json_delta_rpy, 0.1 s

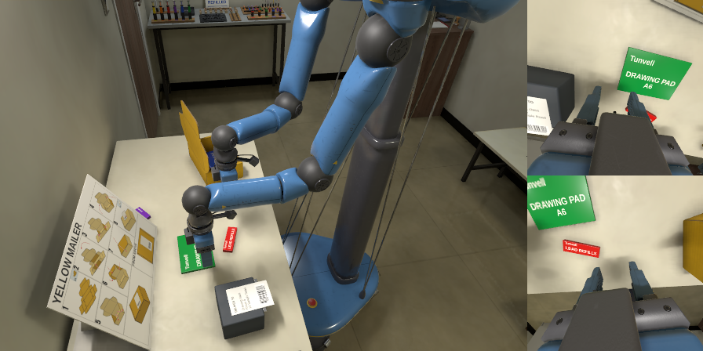R 416 53 127, 0 0 -100, 9 -100 0, 50. L 514 252 87, 0 0 -100, 9 -100 0, 50. Base. Camera 499 898 929, -18 -74 -65, -98 22 2

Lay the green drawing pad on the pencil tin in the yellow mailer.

{"base": {"forward": 3.7, "left": 14.8, "turn_left": -0.6}}
